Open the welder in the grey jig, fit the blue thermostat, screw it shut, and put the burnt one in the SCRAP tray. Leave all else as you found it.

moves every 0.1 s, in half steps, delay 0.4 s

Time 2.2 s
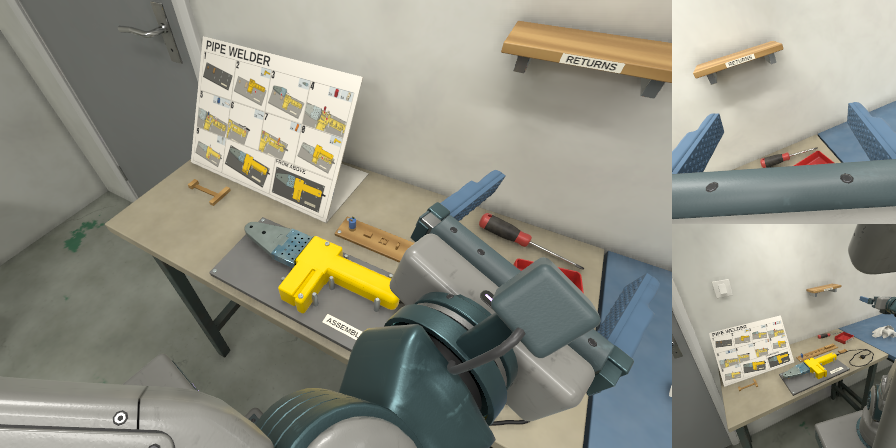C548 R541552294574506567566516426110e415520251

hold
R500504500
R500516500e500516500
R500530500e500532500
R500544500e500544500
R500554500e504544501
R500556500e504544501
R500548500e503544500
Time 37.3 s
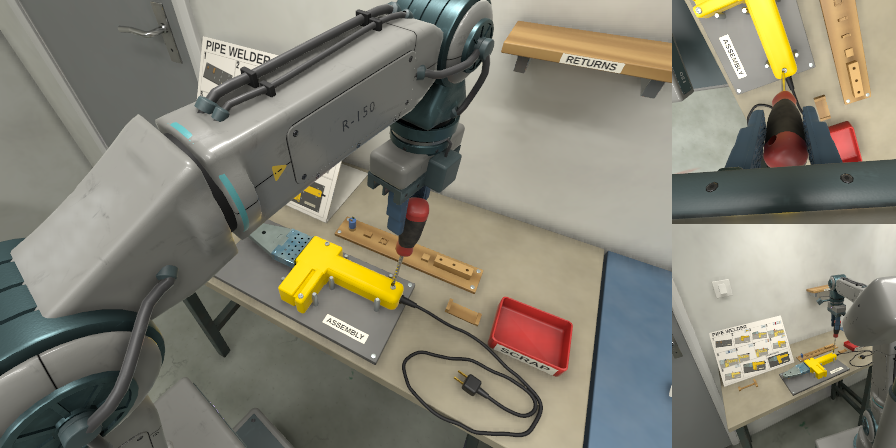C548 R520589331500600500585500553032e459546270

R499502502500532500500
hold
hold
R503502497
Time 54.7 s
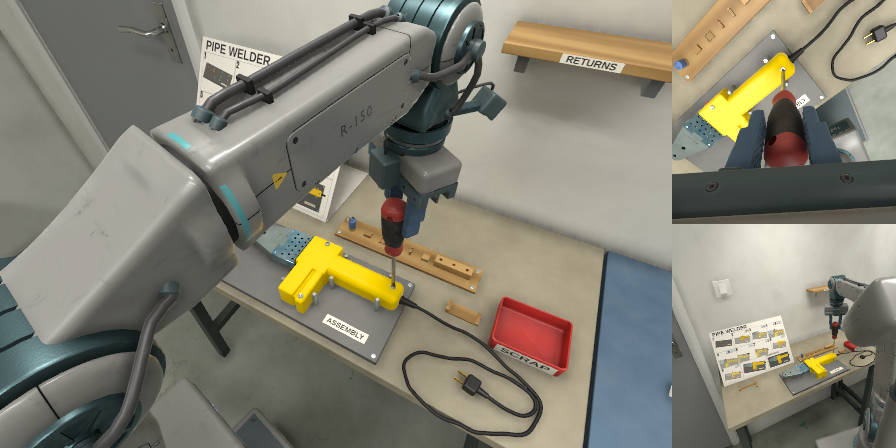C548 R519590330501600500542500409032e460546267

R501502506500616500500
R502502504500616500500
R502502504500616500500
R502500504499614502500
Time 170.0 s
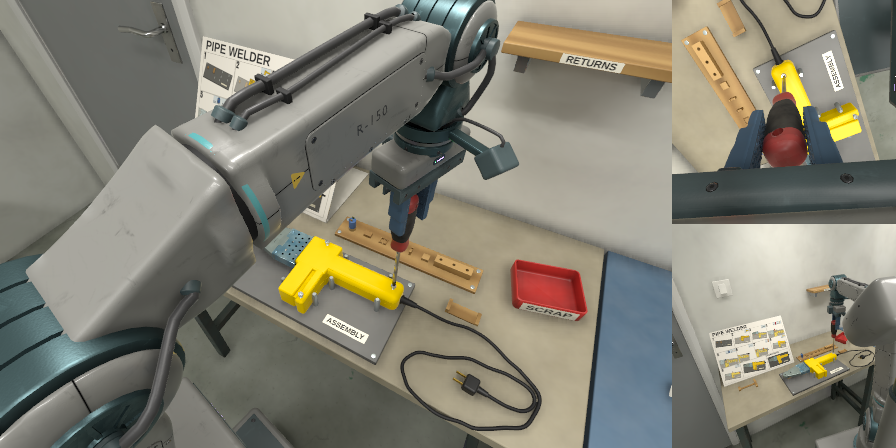C548 R522590330499600500431500427033e463547267

R500504503501466498500
hold
hold
R499498502500468500500
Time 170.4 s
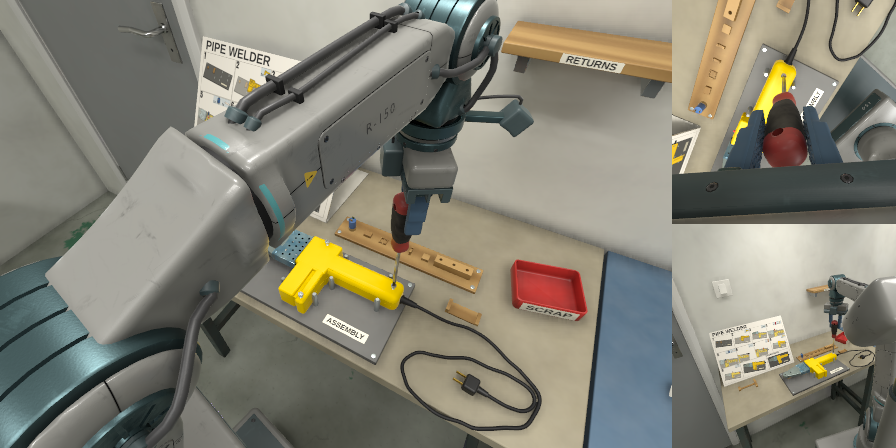C548 R522590332500600500512500401033e465548267

R497490503500442500500
R497476503500444500500
R499470502502464501500
R500478500
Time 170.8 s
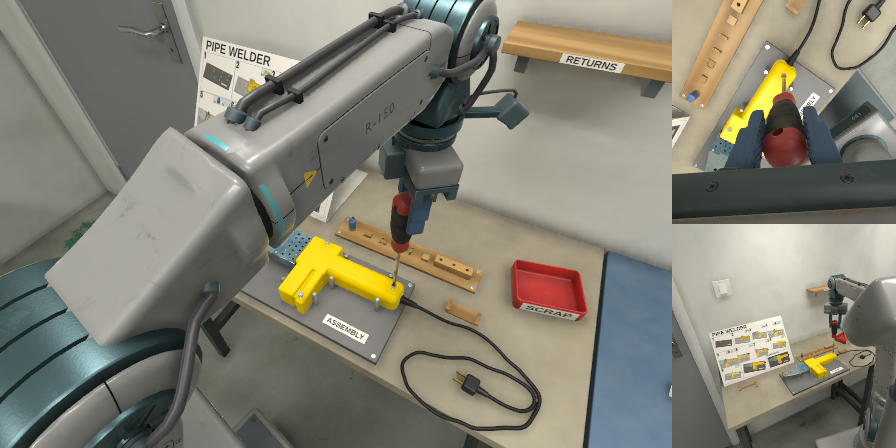C548 R522590332500600500523500403033e465548267

hold
R500498500500500500500
R500500500
R500500500500508500500
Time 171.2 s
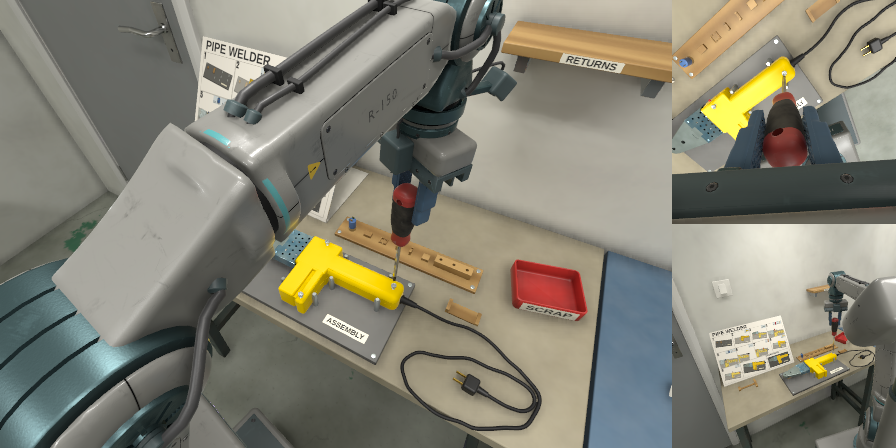C548 R522585332500600500549500413033e466548267

R500500497500550500500
R499502494498596499500
R499502492498620499500
R499502492498626499500
R498502493500628500500
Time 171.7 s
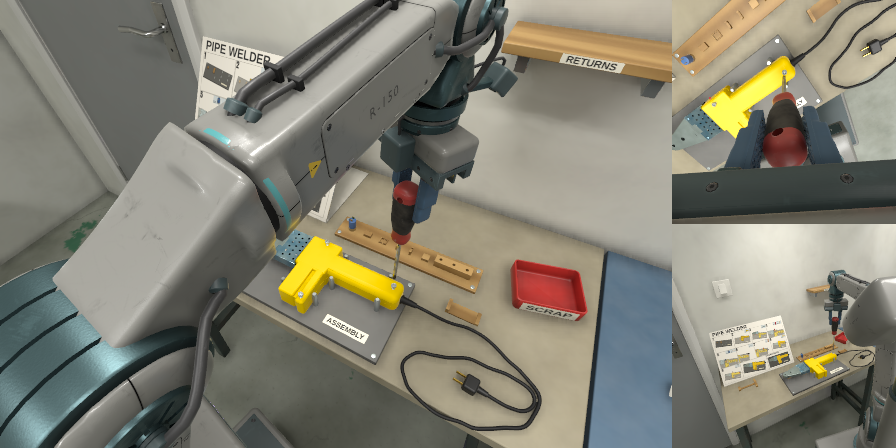C548 R522585332500600500545500411033e466548268

R497502495500628500500
R494502495500626500500
R493502496499626502500
R493502496499628502500
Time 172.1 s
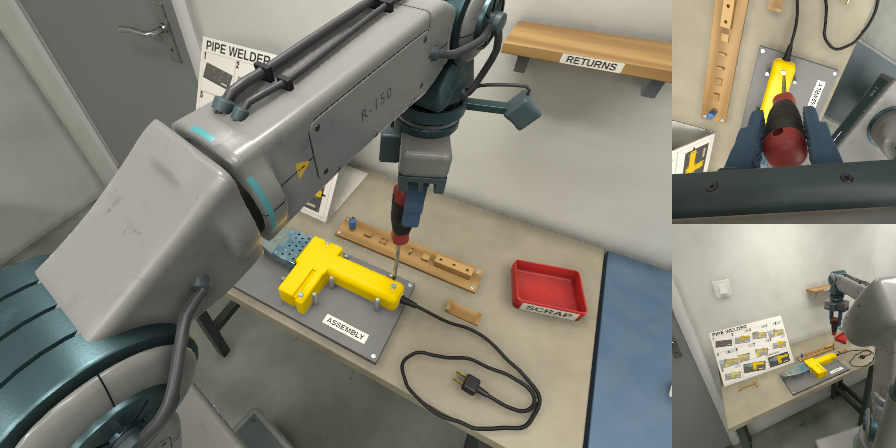C548 R522585330500600500464500407033e463547268

R494502501498628499500
R494500501498628499500
R493500502500628500500
R495502503500628500500
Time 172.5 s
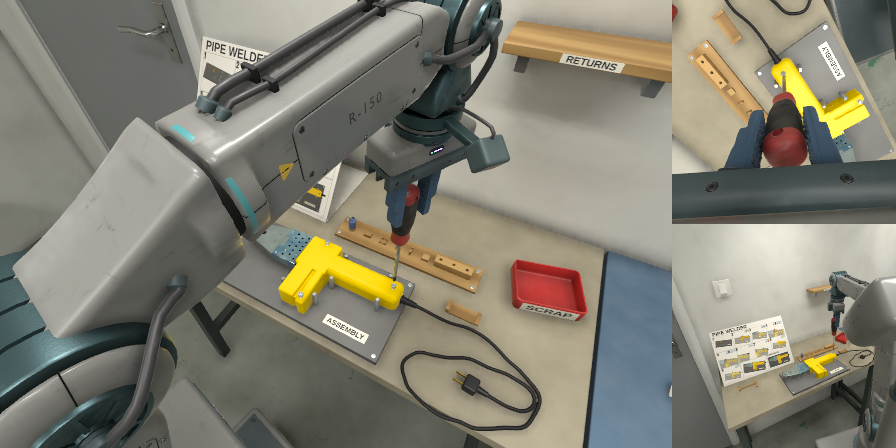C548 R521586330500600500409500459033e461547268

R496502505500626500500
R498502506500626500500
R498502506500628500500
R499502507500628500500
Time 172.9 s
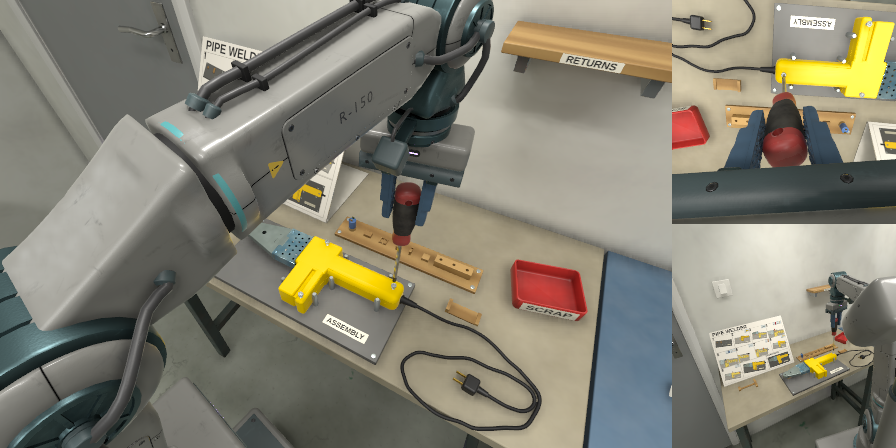C548 R519586330500600500417500556033e459546268

R502502507500628500500e509502502
R505502504500628500500
R505502504500628500500
R503502505500628500500
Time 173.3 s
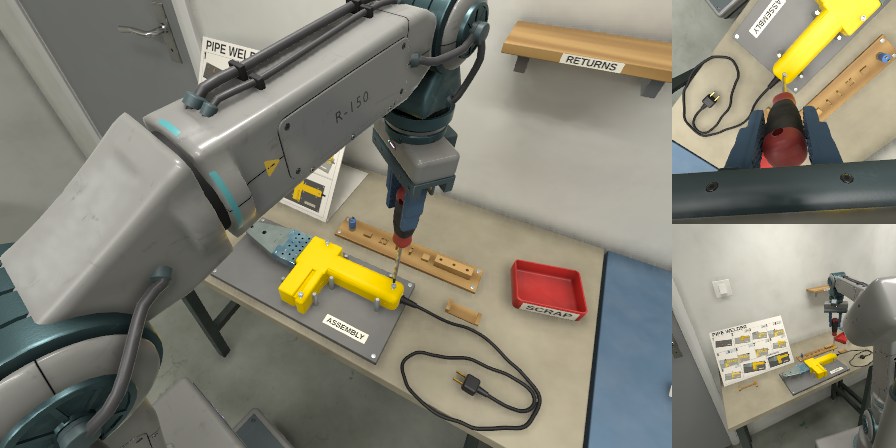C548 R519587331500600500492500600033e459546269

R507502504498620499500
R506500499498578499500
R502500501500532500500
R500498500
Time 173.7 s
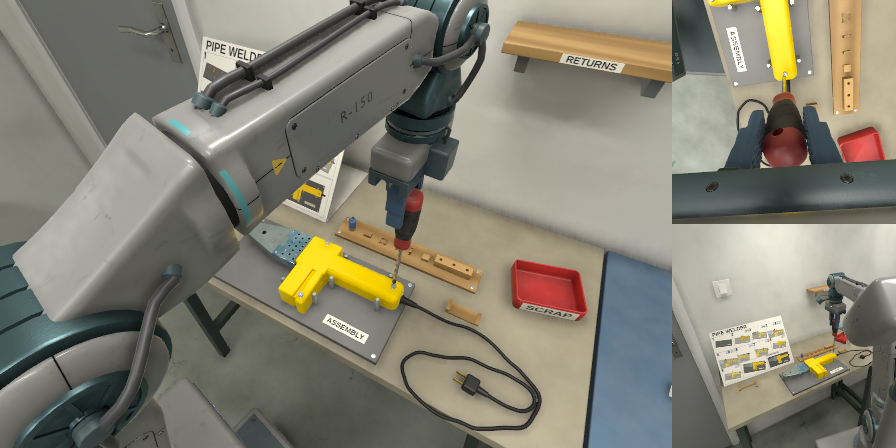C548 R519587332500600500573500568033e460547270

hold
hold
R500502500
R500506503500498500500
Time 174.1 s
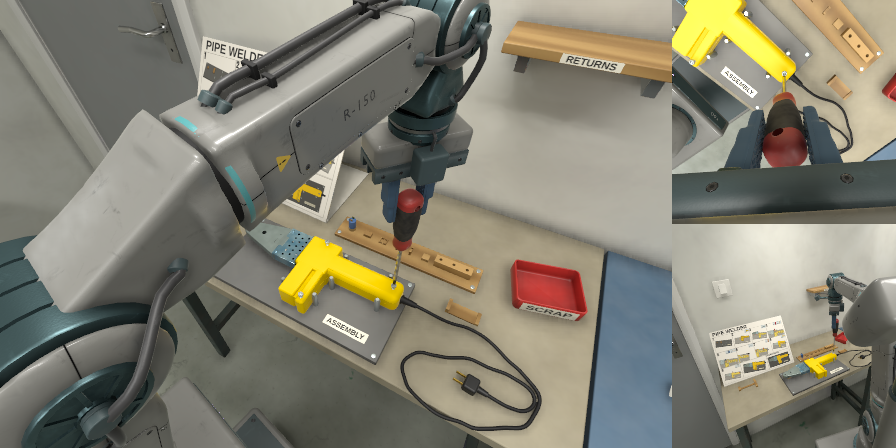C548 R520587333500600500596500529033e461547271

R499512502500486500500
R497516500500468500500
R496512499500432500500
R496506499500404500500
R498506499500426500500
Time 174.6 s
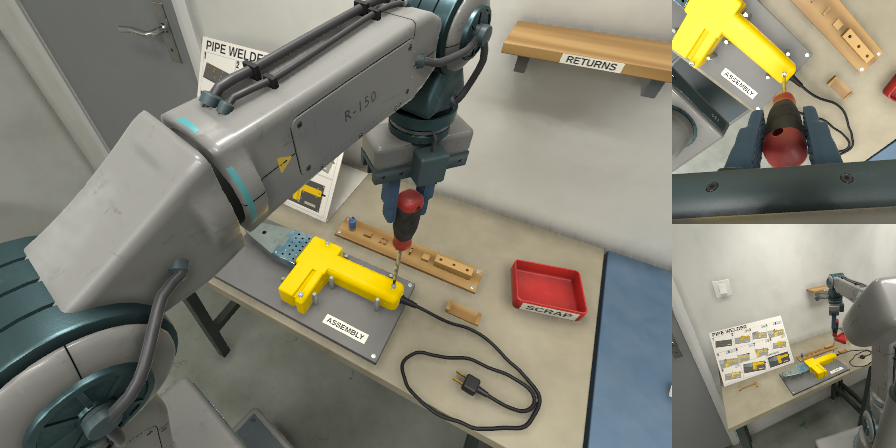C548 R520588333500600500595500530033e461547271

R498506499
R500506500500494500500
hold
hold
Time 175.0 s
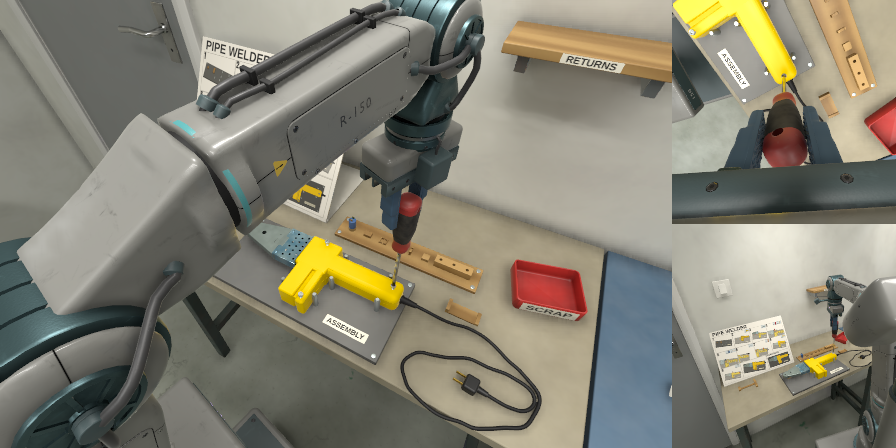C548 R519589333500600500570500572033e460547270

R498506499500450503500
R498506496500400503500
R497506495502374501500
R498506493502374501500
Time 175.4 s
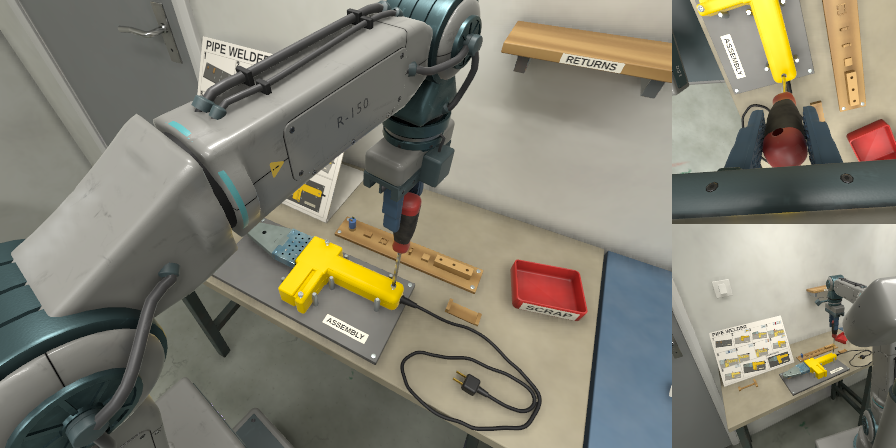C548 R519589332501600500565500576033e460547270

R499506494500372500500
R502506494499372502500
R504504495499372502500
R505504494500370503500
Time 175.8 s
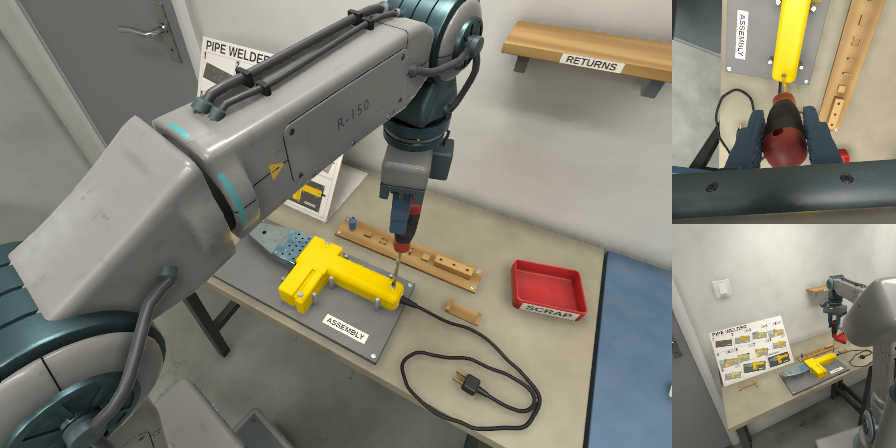C548 R519589332500600500516500599033e459547269

R505504497502370501500
R505504497502372501500
R506504499500372500500e512500495
R507504501500372500500
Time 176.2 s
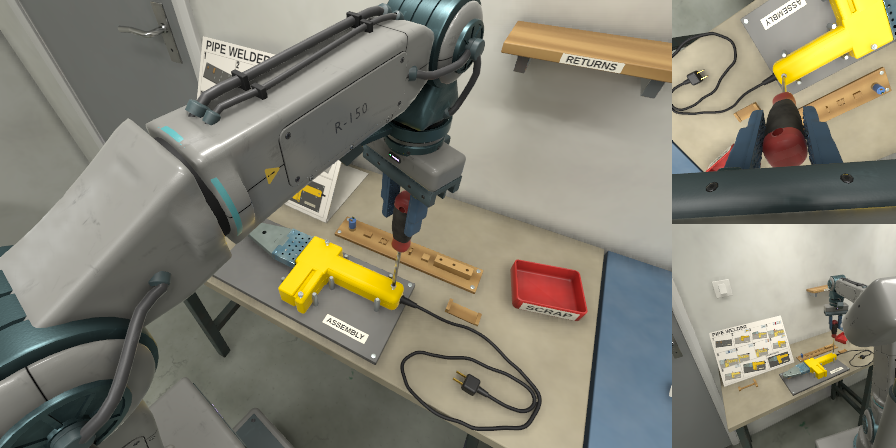C548 R519589330500600500433500574033e459546268

R507504501502372501500
R507504504500370500500
R505504507500370500500
R505504507500372500500
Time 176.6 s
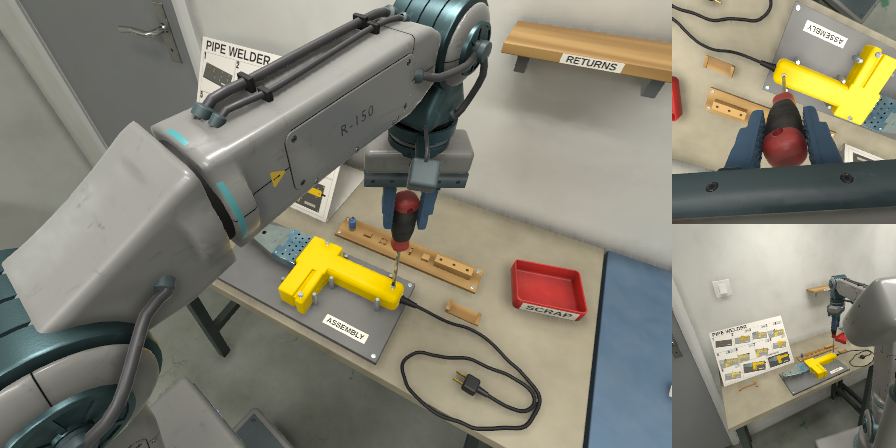C548 R520589330501600500400501494033e460546268

R502504507500372500500
R502504507500380500500
R502504504500420500500
hold
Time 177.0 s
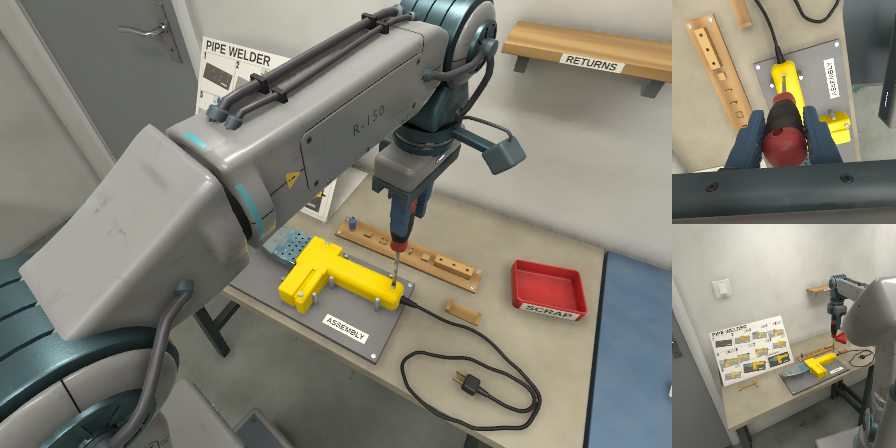C548 R522590331500600500453500412033e463547267

R500504500500494500500
hold
R502502501500494500500
R500498503500470500500
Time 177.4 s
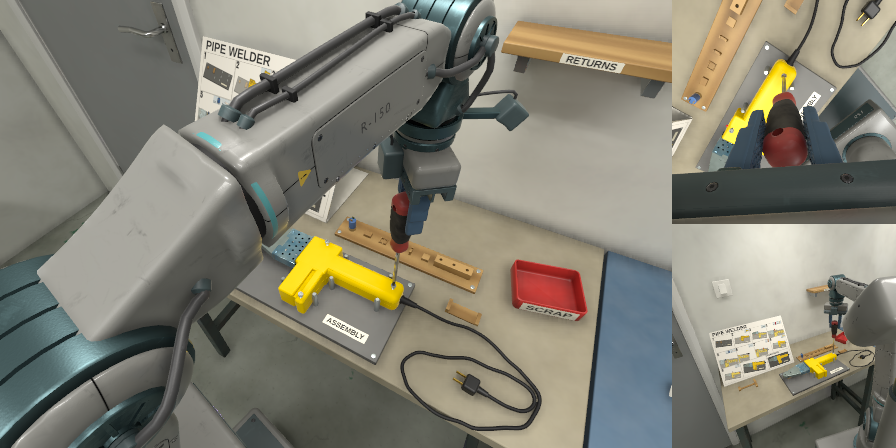C548 R522590332500600500517500401033e464547267

R499490504500444500500
R497476503500448500500
R499468502500468500500
R500478500502486501500
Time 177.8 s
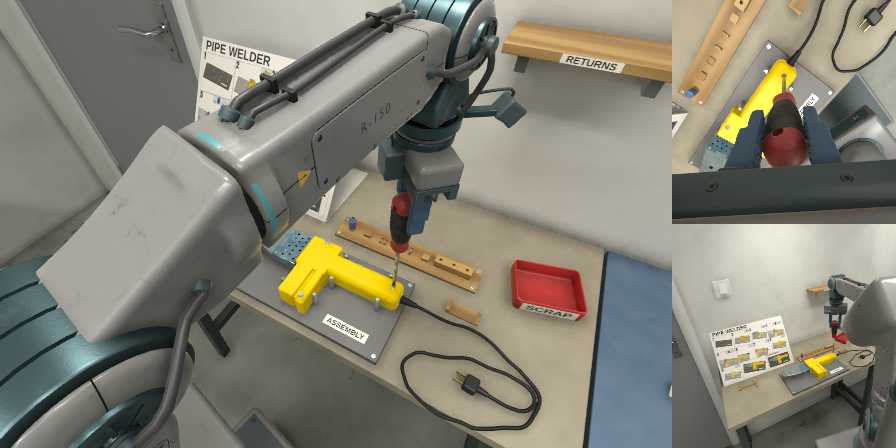C548 R522590332500600500523500403033e465547267

hold
R500498500500500500500
hold
hold
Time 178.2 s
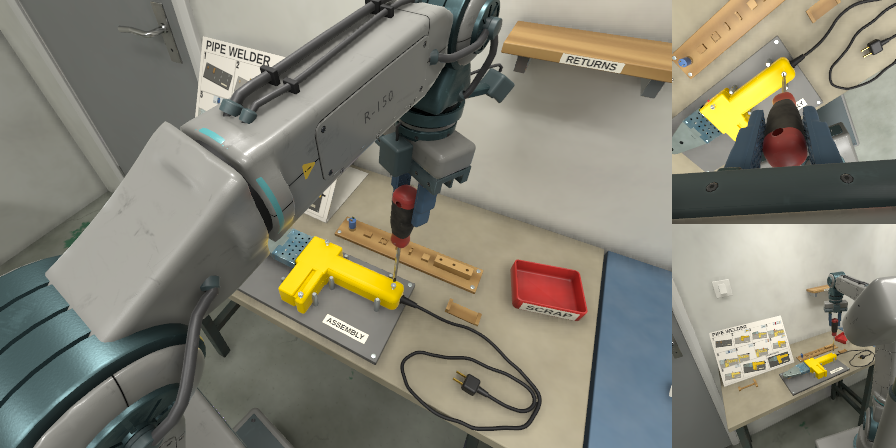C548 R522585332500600500551500414033e466548268

R506494505498506496500
R515490510496512492500
R529494519493518484500
R539502525490526478500
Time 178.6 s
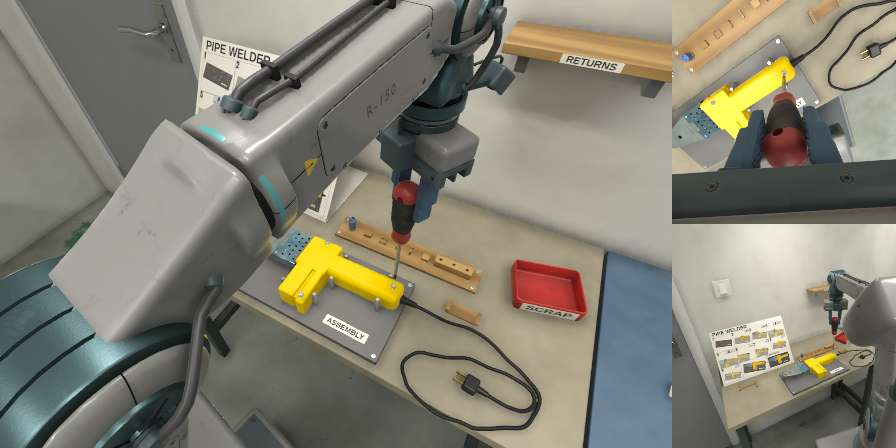C548 R522585332500600500552500414033e466548268

R551510535489534470500
R560514540490540463500
R566520542491542458500
R569524545493542455500e535526552
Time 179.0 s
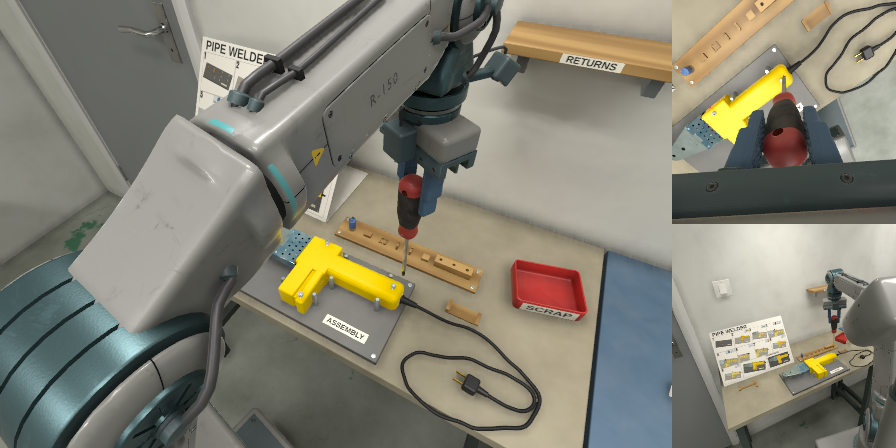C548 R526583335508600496543493410033e470549272

R572528545497542453500
R573532543500542453500
R575536542503540450500
R578542541504538449500
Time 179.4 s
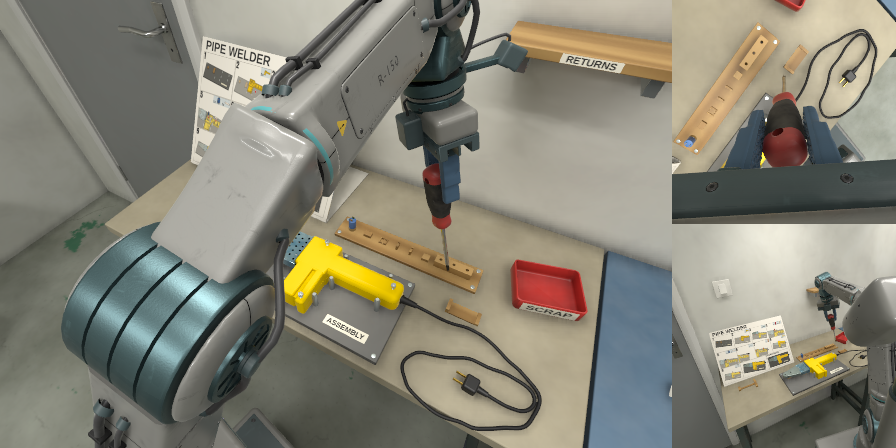C548 R538587343530594483513479403033e477554281

R579544540506534445500
R583548538508532447500
R584550536511530446500
R584554534514528446500
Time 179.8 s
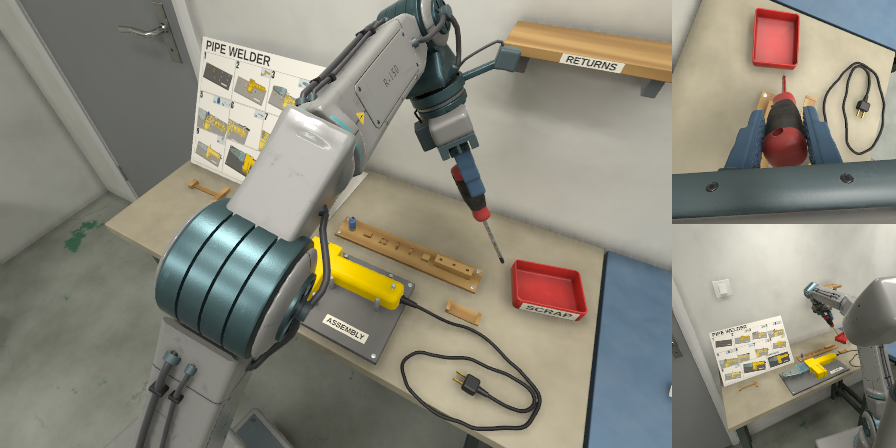C548 R551592351550582472481479404033e481559290

R578566528513522451500
R569576521510516456500
R548584514507510470500e527550533
R525580508506506484500
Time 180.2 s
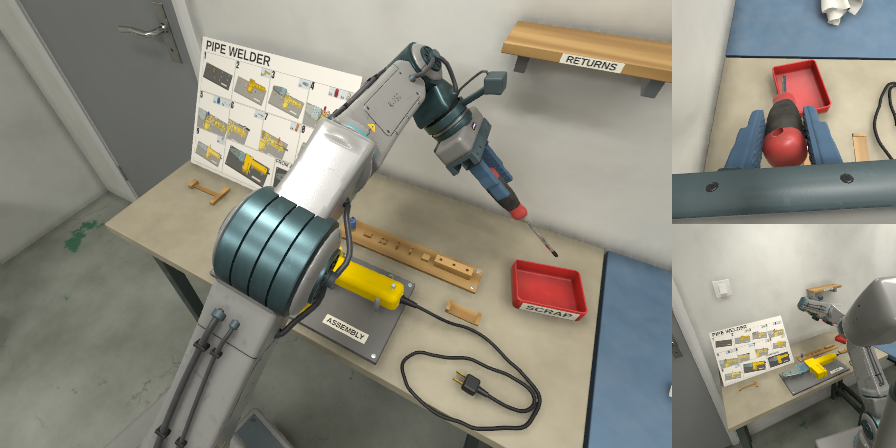C548 R568602359569561462454497411033e486568303

R511564499
R504546498
R498524499
hold
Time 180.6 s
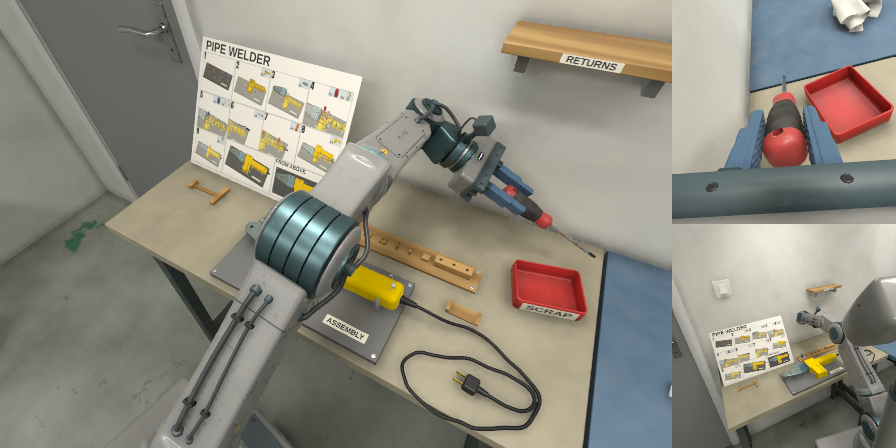C548 R582618364580540457446520418033e492581314

hold
hold
R499512504503498505508
R495524512507498511500
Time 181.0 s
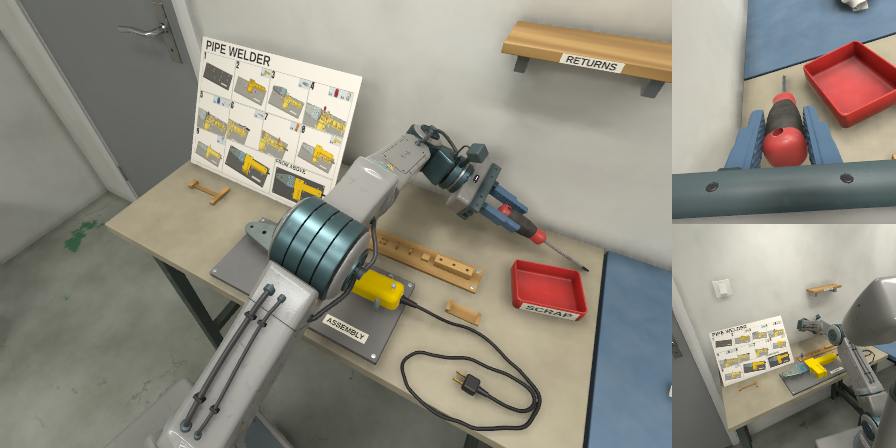C548 R583626364581540456446521419033e493583315

R494534516508496515500
R494530513510496513500
R495528512510496513500
R497526510508498512500
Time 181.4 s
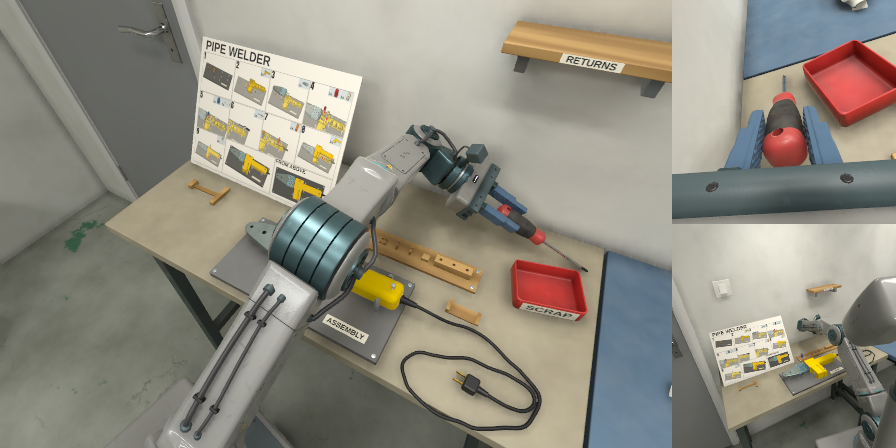C548 R582628364580542457446521419034e493583315

R499526510508498512500
R499522507507498511500
R499522507505498509500
R499520507506496508500
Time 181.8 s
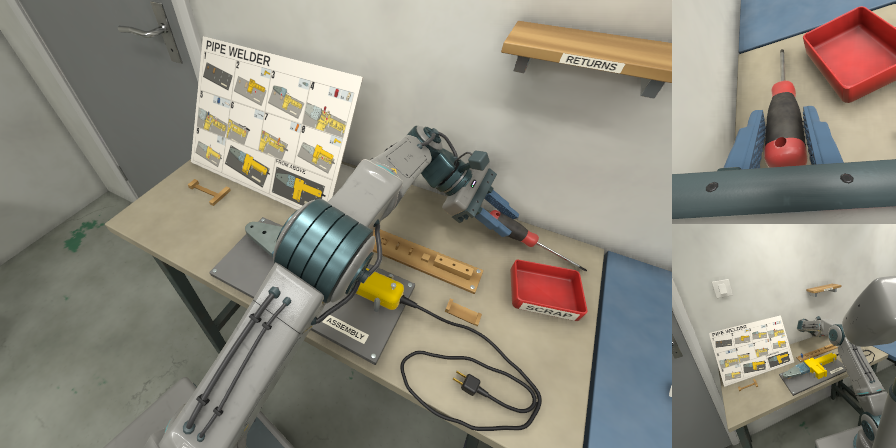C548 R581634367577552462446521419033e495584315

R499516507505498507508
R500508503503498505500
R500506503
R502504501502500501508
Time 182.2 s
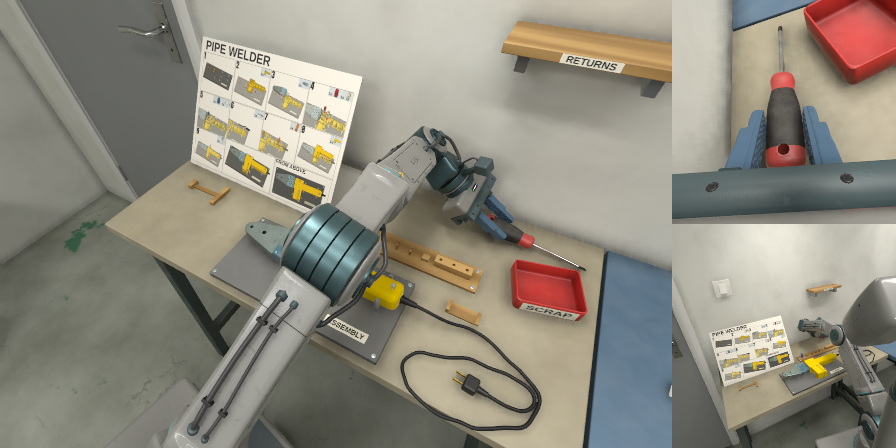C548 R581639369573559465445520419032e496585314

hold
hold
hold
hold
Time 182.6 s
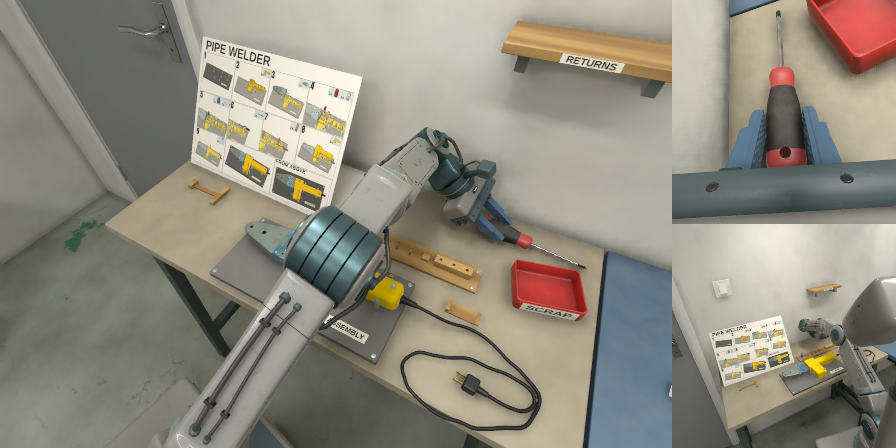C548 R581640370572561467446520419032e497586314

R502502501500498500515
R500500500
hold
hold
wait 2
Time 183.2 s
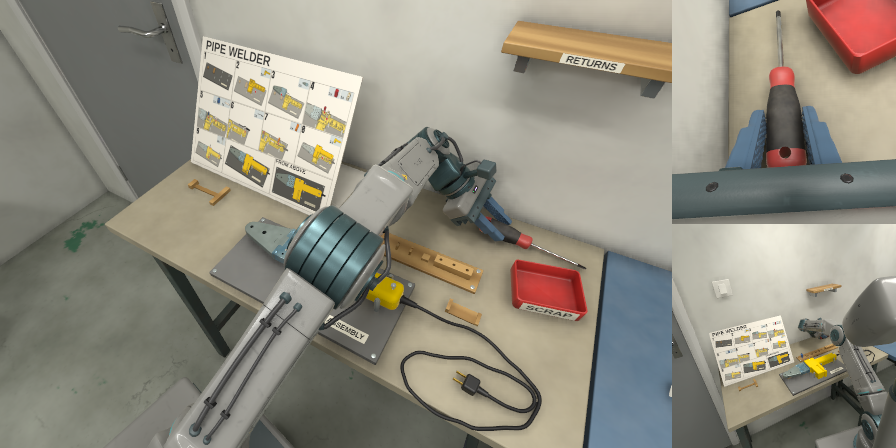C548 R581640370572561467446520418047e497586314

hold
R495476503
R489454504
R480442499
R476448488
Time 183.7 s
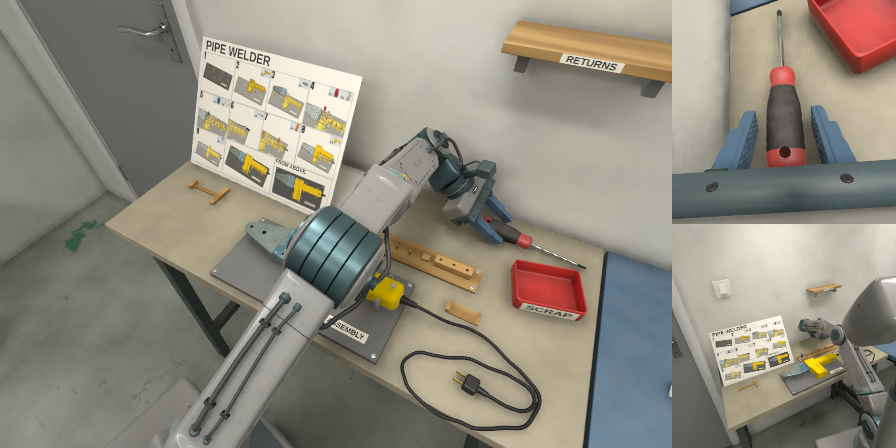C548 R581640370572561468446520418047e497585314

R470462467
R464476446e480442446
R463486435
R463486438
